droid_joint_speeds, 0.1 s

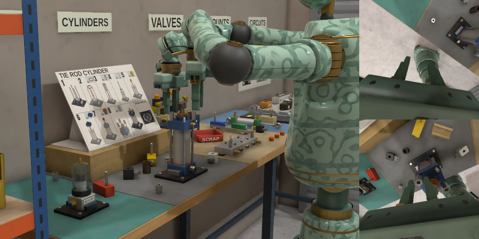R joints 106 -5 -106 58 138 -98 120, 521 51 225, 0 0 -100, -49 -87 0, 25. L joints 94 62 -73 126 146 -130 118, 366 264 285, 0 -1 -100, 12 -99 1, 44. Torso joints 385. Base. Camera -17 1530 506, 32 -93 -20, -95 -33 0

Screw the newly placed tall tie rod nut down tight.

[-0.20, 0.06, 0.39, 0.02, -0.24, -0.32, -1.64, 0.77, 0.00, -0.01, 0.00, -0.01, 0.00, 0.00, 0.00, 0.60, 0.000, 0.000, 0.000, 0.00]
